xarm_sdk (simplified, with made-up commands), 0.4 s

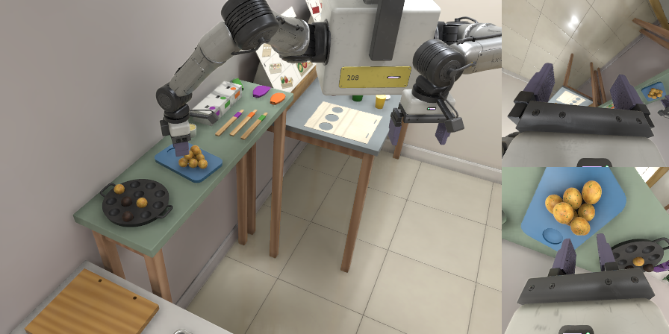R 241 -578 1019, 0 0 -100, 96 28 0, 37. L 493 -12 1230, 0 0 -100, 0 -100 0, 94. Base. Camera 1282 -386 1793, -77 1 -63, 1 100 0
right.set_servo_cartesian([240.9, -578.3, 1019.2, -180.0, 0.2, 106.4])
right.set_gripper_position(333)
left.set_servo_cartesian([493.0, -12.3, 1230.0, 180.0, 0.0, 0.1])
left.set_gripper_position(850)
base.move(0.0, 0.0, 0.0)

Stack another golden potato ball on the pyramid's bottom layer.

right.set_servo_cartesian([316.4, -614.2, 1022.2, -180.0, 0.1, 88.1])
left.set_servo_cartesian([493.2, -12.1, 1230.2, 180.0, 0.0, 0.1])
